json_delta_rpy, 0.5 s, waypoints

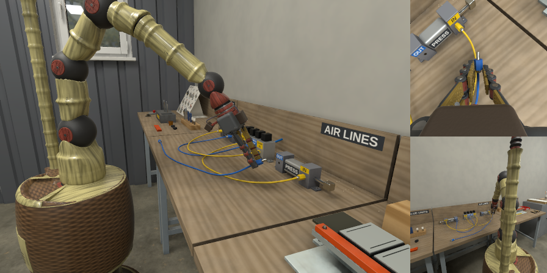R 417 -510 96, 31 -41 -86, -88 -46 -10, 16. Base. Camera -179 -942 365, 64 72 -25, 75 -67 0

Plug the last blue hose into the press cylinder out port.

{"arm": {"position": {"x": 88.1, "y": 33.3, "z": -19.5}, "rotation": {"roll": 7.6, "pitch": 12.9, "yaw": 30.3}, "grip": 0.00}, "base": {"forward": 0.0, "left": 0.1, "turn_left": 0.0}}
